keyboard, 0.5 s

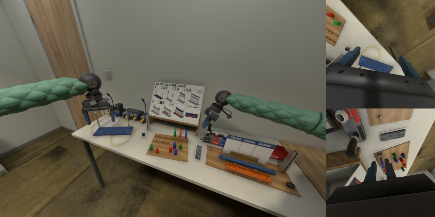R 270 411 596, -37 93 3, -30 -9 -95, 24. L -335 318 503, 0 100 0, -97 0 -23, 110. Base. Camera 579, 0 44 90, 100 0 0

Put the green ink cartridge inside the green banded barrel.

R> a122 f11 w31 k4 e12 l19 B 0 0 -0.1
